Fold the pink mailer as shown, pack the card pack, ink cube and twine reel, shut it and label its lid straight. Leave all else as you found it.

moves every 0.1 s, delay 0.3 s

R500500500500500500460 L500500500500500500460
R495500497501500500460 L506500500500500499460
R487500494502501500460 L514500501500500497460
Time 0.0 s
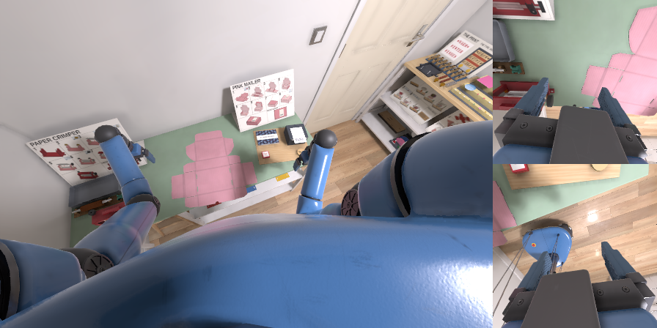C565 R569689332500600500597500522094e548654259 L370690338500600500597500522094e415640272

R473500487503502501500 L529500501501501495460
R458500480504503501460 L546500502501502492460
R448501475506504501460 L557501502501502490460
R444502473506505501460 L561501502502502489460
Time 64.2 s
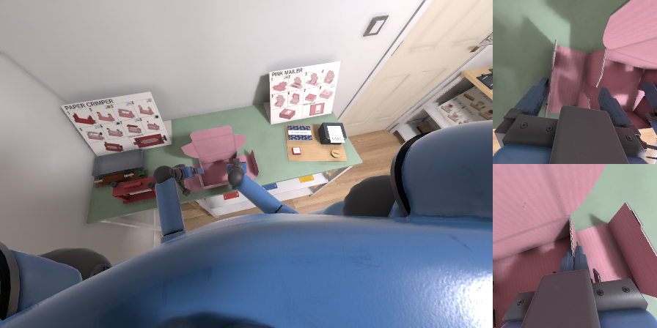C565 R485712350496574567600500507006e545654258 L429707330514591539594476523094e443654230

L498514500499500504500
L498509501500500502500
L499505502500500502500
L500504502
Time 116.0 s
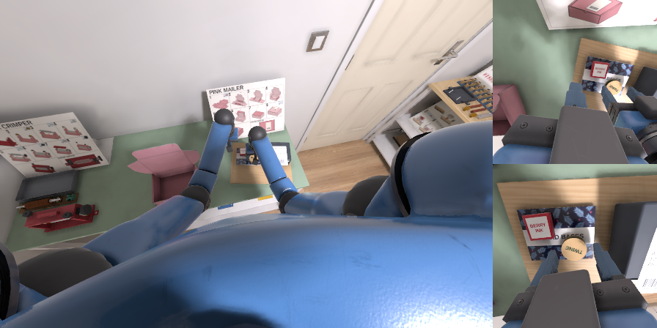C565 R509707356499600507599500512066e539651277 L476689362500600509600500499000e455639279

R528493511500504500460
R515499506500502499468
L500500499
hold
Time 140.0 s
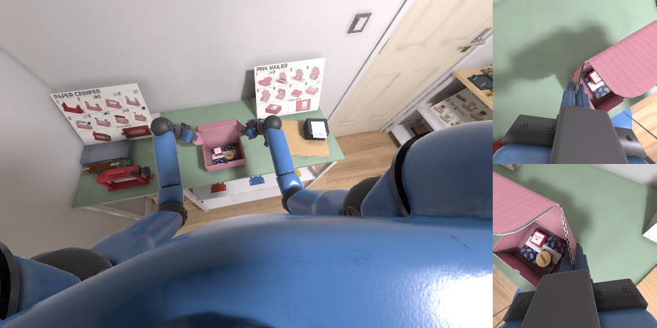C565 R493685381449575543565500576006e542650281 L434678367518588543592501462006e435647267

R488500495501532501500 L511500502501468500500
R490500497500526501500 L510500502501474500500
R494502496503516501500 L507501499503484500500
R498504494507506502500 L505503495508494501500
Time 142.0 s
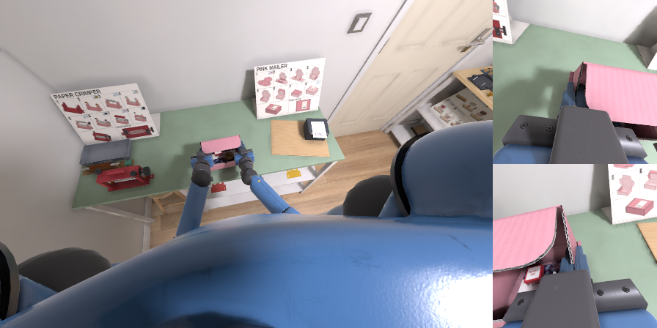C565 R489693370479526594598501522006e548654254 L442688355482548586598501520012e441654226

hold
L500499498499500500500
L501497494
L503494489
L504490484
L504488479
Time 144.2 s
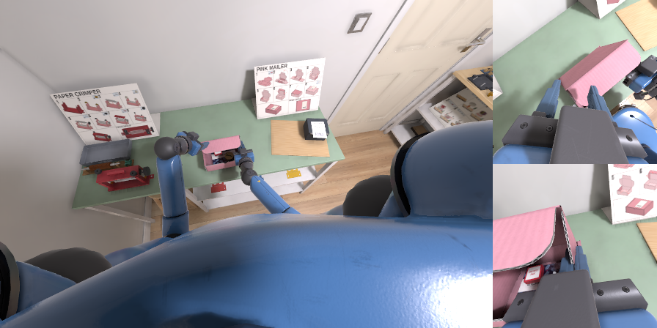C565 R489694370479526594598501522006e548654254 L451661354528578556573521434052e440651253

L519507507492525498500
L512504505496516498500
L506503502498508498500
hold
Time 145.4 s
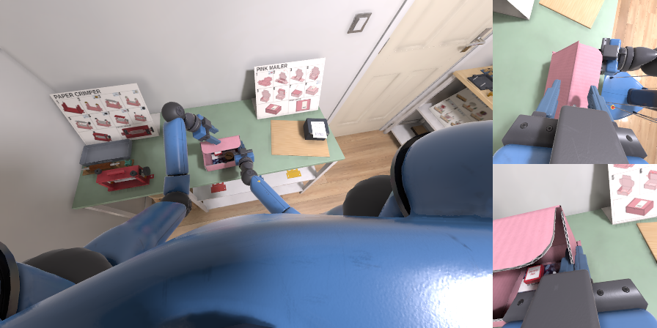C565 R489694370479526594598501522006e548654254 L464665359551585515523503403052e439643275

L499510500
L500508501
L500506501
L500506501
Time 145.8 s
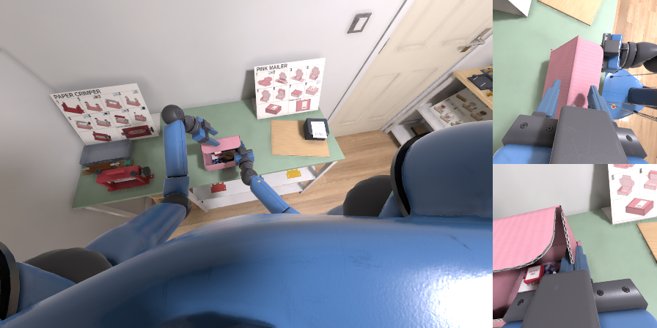C565 R489694370479526594598501522006e548654254 L463668358551585515522503403052e439643274

L500506501500500500488
L499507502
L499508503500500500485
L500508502
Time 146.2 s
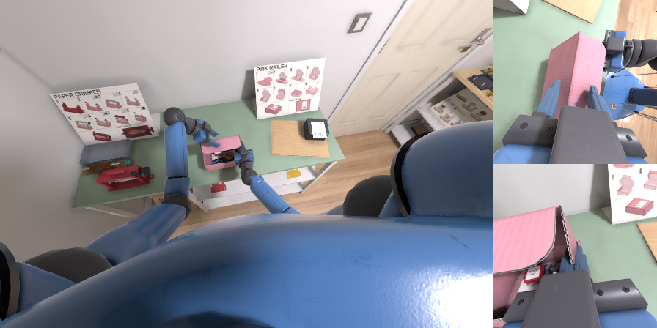C565 R489694370479526594598501522006e548654254 L463672359551585515522503403052e439644274

L500507501500500500493
L500508501
L500509502500500501496
L500509502504500502500
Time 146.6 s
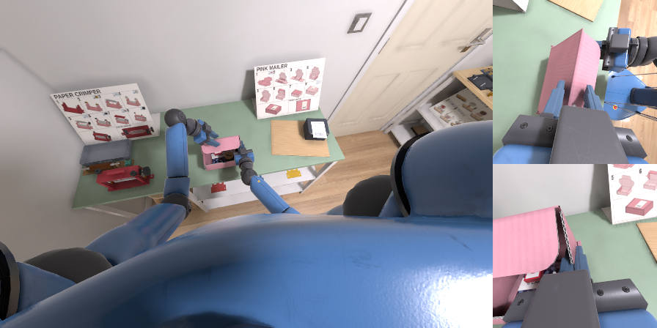C565 R489694370479526594598501521006e548654255 L463674360552584515522504403038e439644274

L500508501506500502500
L500507500506500501500
R499499500499500500512 L500506500504500501500
L500505500
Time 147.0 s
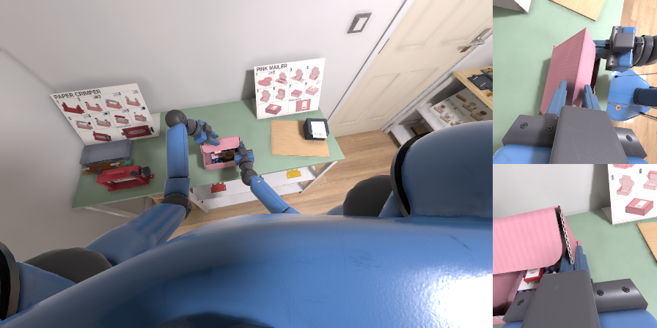C565 R489694370479526594598501522006e548654255 L462675361551584518522508403031e439644273

hold
R500501500
hold
R500500501500500500500 L500500501
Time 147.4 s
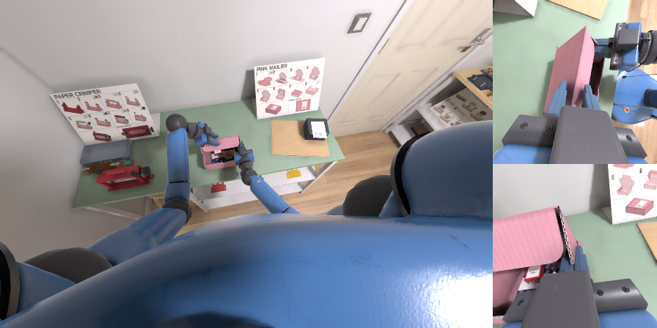C565 R489693370479526594598501522012e548654255 L462676361549584524522514403031e439645270

hold
hold
hold
hold
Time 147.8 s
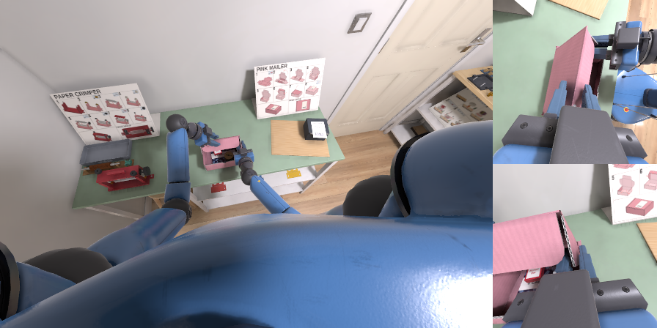C565 R489693370479526594598501522018e548654255 L462676361549584523522514403031e439645270

R501501500 L500502501
R501502499 L501504502501500500500
R501502499
R501500498
R502498493
R504497487
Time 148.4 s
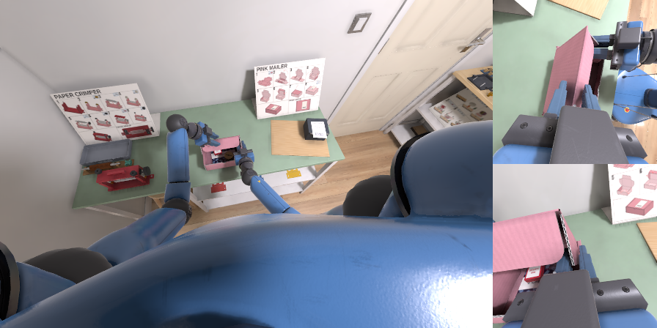C565 R489694370479526594598501522018e548654255 L462677361549584524522514403031e439645270

R506495481 L501503499502499501500
R508493477 L501505496505499502500
R518491480 L503510492510500502500
R529491488499501500500 L503514489514500503500
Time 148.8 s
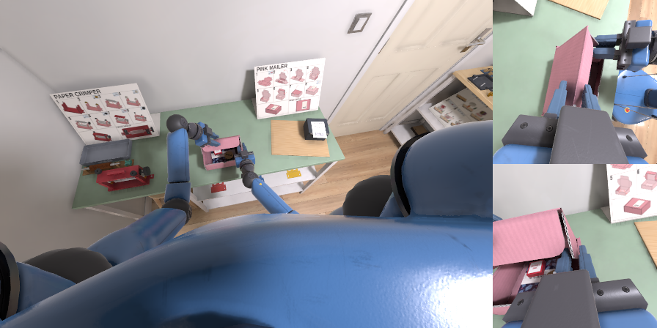C565 R490693365479526594598501522018e551654252 L462677361549584524522515404031e439645270

R535493499496505504500 L503518487517500504500
R540494507493511509500 L501523485518500505500
R548496512489518515500 L500524486519499506500
R554499513486522519522 L501522489520499505500
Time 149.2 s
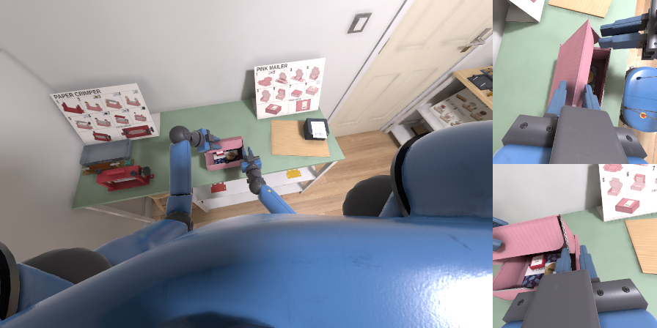C565 R499690358479528594598502521019e558652243 L464680358547580538521532408031e441649260

R558501513485524522500 L501521491518500504500
R559501513486525523500 L500519493516500504500
R560501513488525523500 L500516495513499503500
R560502513490525524500 L500512497509499502500
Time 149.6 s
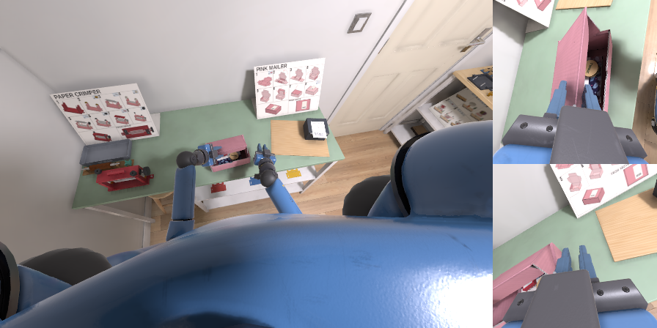C565 R520688363495541591596527493018e556652238 L465689353541569560518558421031e442654240

R560503513491525525500 L499507498
R561503513493524525500 L499503499501500501500
R561503513494523526500
R561503512495522528500
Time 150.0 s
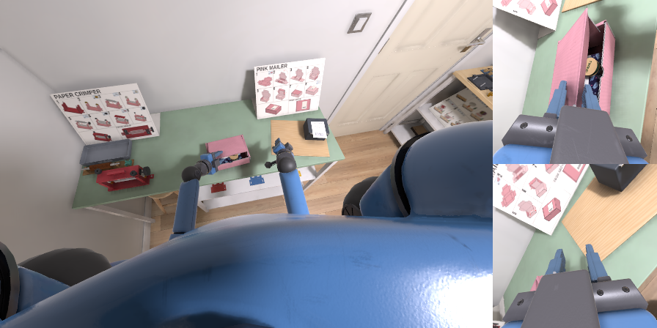C565 R546689368509558581571554454040e550652239 L465695351539559571516572432031e442654230

R561503511496521529500
R560503511497518527500
R558503511498512518500
R554504509499506509500
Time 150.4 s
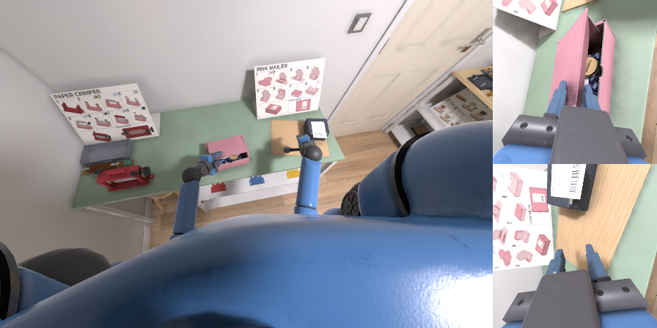C565 R573691372508568573525569432040e546654251 L465695350538558571515572433031e442654229

R540503506
R525502503500501500500
R512501502
hold
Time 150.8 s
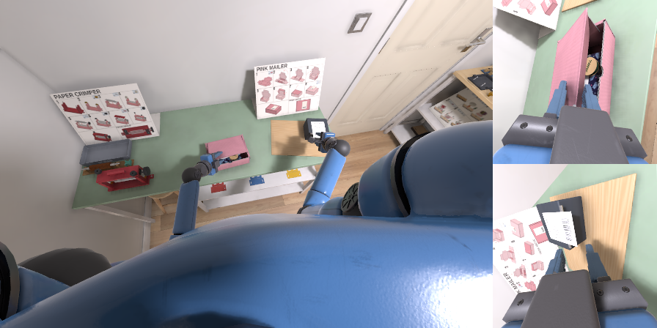C565 R597692377502571571497571429040e553653266 L465695350538559571515572433031e442654229

hold
hold
R500500500 L500501500
hold
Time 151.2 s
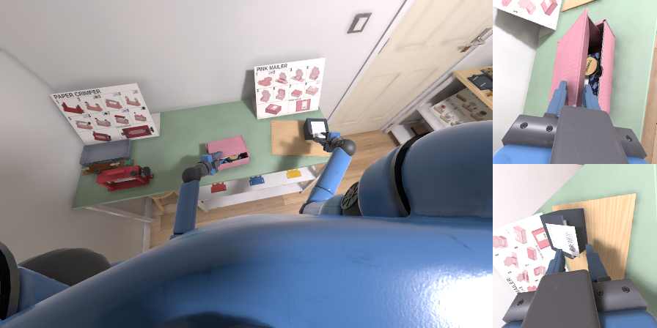C565 R601693377502571571497571429040e556652269 L465695351538559571515572433031e442654229

R500499499
hold
R500500499
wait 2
L502503495489497497509
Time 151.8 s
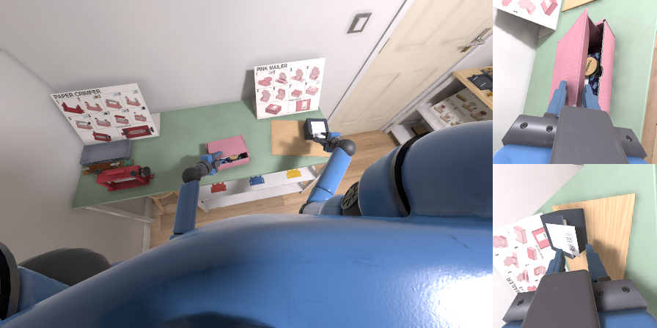C565 R601693377502571571497571429040e556653269 L465695351538559572515572433031e442654229

L503504491479494495519
L503504491474496493500
L503504493472499492500
L502505495471500492500
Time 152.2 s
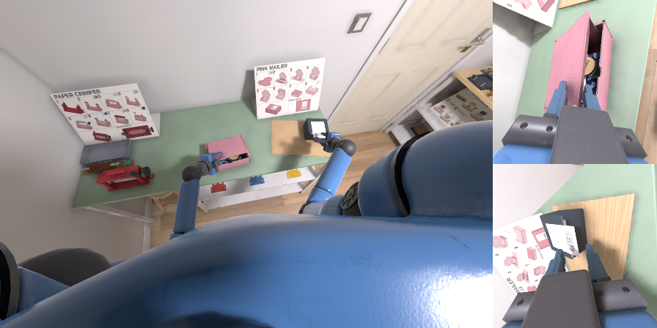C565 R601693377502571571497571429040e556653269 L465695349538565566520564426032e442654230

L501506497473500493500
L500507499478500494500
L500508499484500495500
L500509499491500497500
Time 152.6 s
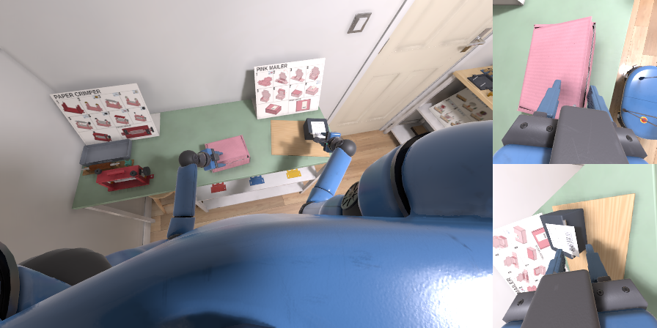C565 R601693377502571571497571429040e556653269 L466697346545581537527527408050e442653242

L500509499496500499500
L500507500
L500505500
hold
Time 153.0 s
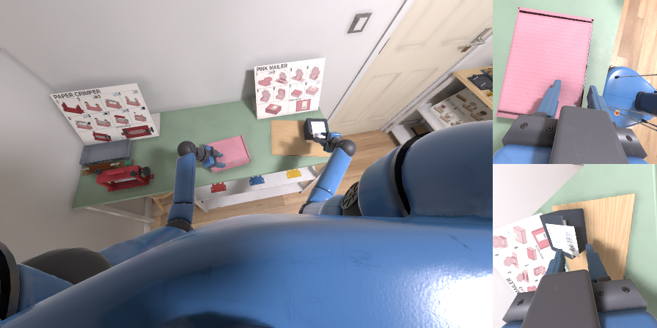C565 R601693377502571571497571429040e556653268 L466701346550584520528507404051e441651254

hold
hold
R499504504 L500502500
R500508507 L500499500
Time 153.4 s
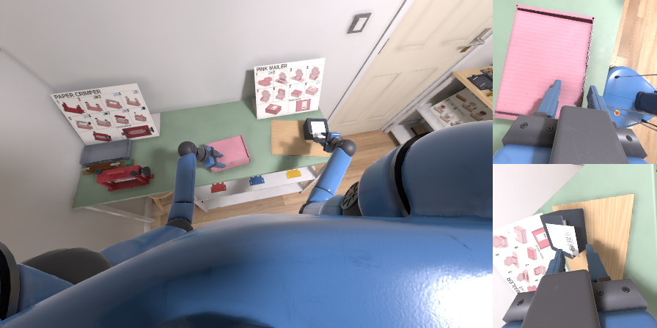C565 R601693377502571571497571429040e556653269 L466702346550584520528507404050e441651255

R501512513 L500494500
R501514518500501500500 L500489500
R500510516 L501485500
R501504511 L501484500
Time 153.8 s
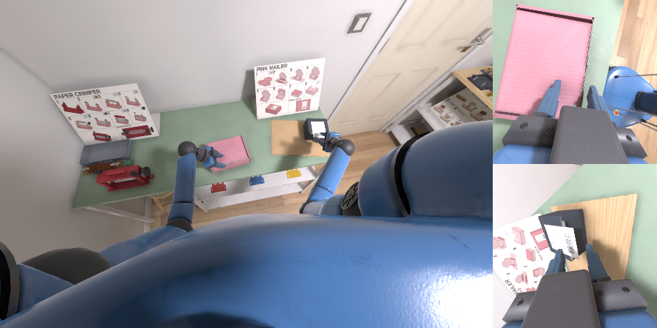C565 R601695379502571571497571429040e556652270 L466701346550584520528506404050e441651254

R501501506 L500490499
hold
hold
R499499499500500500460
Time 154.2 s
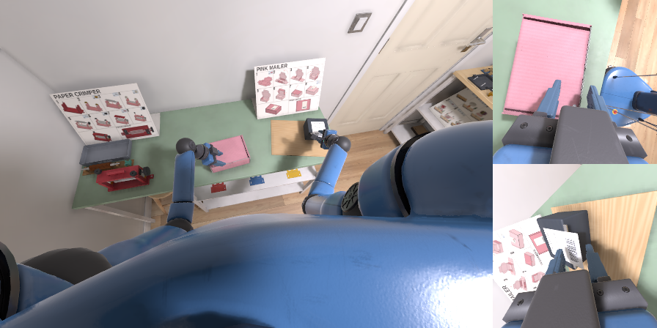C565 R602699385503571571497571429040e559651275 L467695346550585520528506404050e441651254

hold
R500500500
hold
hold
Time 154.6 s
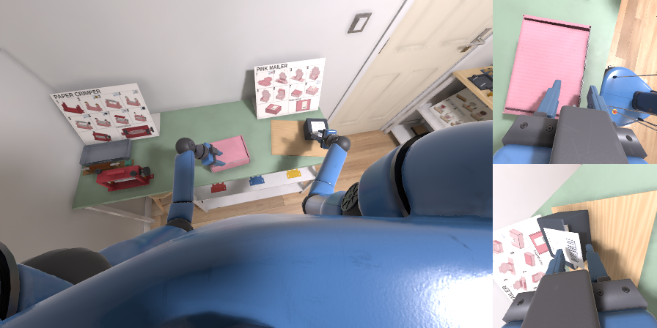C565 R602699385503571571497571429040e559651275 L467695346550584520528506404050e441651254

hold
hold
hold
hold
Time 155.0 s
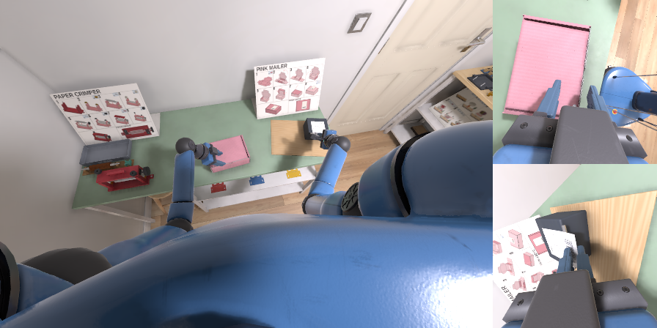C565 R601699385503571570497570429007e559651275 L466695346550584520528506404050e441651255

hold
hold
hold
hold
